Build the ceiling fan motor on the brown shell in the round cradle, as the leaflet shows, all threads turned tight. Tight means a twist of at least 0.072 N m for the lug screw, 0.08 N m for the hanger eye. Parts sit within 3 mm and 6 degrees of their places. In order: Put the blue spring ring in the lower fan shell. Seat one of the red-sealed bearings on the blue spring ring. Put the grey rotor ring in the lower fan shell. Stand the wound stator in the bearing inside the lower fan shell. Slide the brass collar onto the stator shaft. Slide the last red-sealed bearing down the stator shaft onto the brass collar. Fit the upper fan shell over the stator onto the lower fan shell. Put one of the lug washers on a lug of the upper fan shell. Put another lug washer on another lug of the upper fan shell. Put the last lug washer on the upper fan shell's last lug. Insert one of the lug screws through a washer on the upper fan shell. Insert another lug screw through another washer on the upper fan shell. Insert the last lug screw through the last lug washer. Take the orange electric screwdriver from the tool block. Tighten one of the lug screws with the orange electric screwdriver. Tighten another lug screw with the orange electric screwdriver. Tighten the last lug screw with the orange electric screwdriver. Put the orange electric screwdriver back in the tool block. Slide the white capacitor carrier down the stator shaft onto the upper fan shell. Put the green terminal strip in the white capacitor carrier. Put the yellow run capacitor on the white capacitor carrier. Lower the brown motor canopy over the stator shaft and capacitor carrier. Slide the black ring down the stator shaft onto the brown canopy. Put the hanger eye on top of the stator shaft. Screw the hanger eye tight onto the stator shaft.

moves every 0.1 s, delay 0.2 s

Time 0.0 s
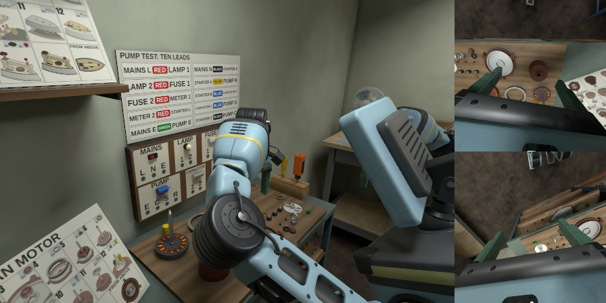C519 R621593443499600500419500441110e691567459 L514589406500600501419500441110e500564336

hold
R500497500e495506506 L500497500e497505504
R500491499e486513513 L501490499e494509509
R500483499e484508513 L500482500e495503510
R500476500e490492506 L500476500e500489506
R501472500501500500500e497479499 L501472499501500500500e504478501
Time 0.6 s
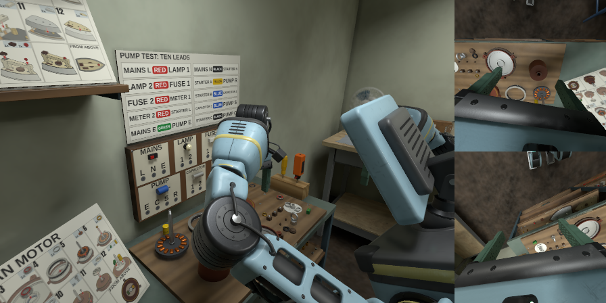C519 R622589442499600500419500441110e687570463 L514585406500600501419500441110e498565339

R501476499e500478497 L501475499e504478499
R500479499e500480497 L500478500e503479500
R499481501e501480498 L499481501e503480500
R499480501e501480498 L500481501e503479500
